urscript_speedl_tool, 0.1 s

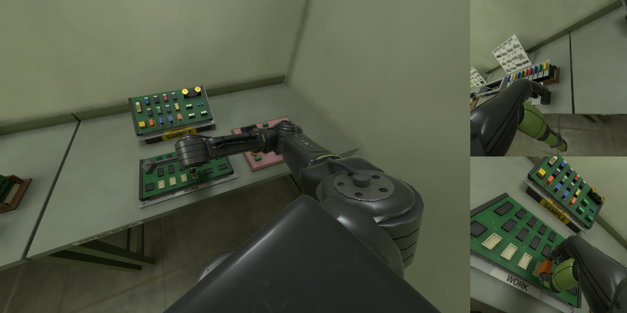R -148 468 320, 0 100 -3, -34 2 94, 11, tips 15 29 124, 15 67 125, 7 45 62, -10 43 55, -22 41 51. L -552 261 33, 1 100 0, 74 -1 -67, 96, tips 15 12 123, 21 -106 124, 4 -106 125, -13 -107 122, -28 -104 102. Base. Head -36 51. Camera 523, 0 77 63, 100 0 0

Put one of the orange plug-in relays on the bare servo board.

speedl(in_tool([0.010, 0.005, 0.040, 0.00, 0.00, 0.00]), a=5) # right
rq_move(255) # right
set_thumb([0.000, 0.000, 0.000]) # right
set_index([0.000, 0.000, 0.000]) # right
set_middle([0.000, 0.000, 0.000]) # right
set_ring([0.000, 0.000, 0.000]) # right
set_little([0.000, 0.000, 0.000]) # right
speedl(in_tool([0.000, 0.000, 0.000, 0.00, 0.00, 0.00]), a=5) # left
rq_move(0) # left
set_thumb([0.000, 0.000, 0.000]) # left
set_index([0.000, 0.000, 0.000]) # left
set_middle([0.000, 0.000, 0.000]) # left
set_ring([0.000, 0.000, 0.000]) # left
set_little([0.000, 0.000, 0.000]) # left
set_base([0.000, 0.000, 0.00])
set_head([0.00, 0.00])
